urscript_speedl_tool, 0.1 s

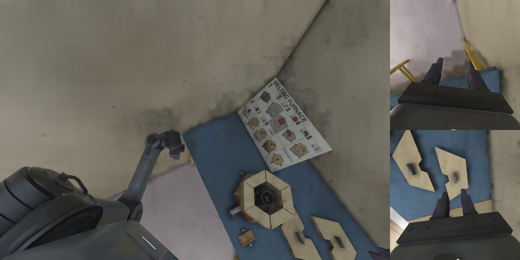R 659 667 -186, 0 100 0, 96 0 28, 30. L -99 825 233, 0 100 0, 9 0 100, 57. Base. Camera 858, 0 91 41, 100 0 0

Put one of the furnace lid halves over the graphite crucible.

speedl(in_tool([0.000, 0.010, 0.025, 0.00, 0.00, 0.00]), a=5) # right
rq_move(175) # right
speedl(in_tool([0.000, 0.000, 0.000, 0.00, 0.00, 0.00]), a=5) # left
rq_move(101) # left
set_base([0.000, 0.000, 0.00])
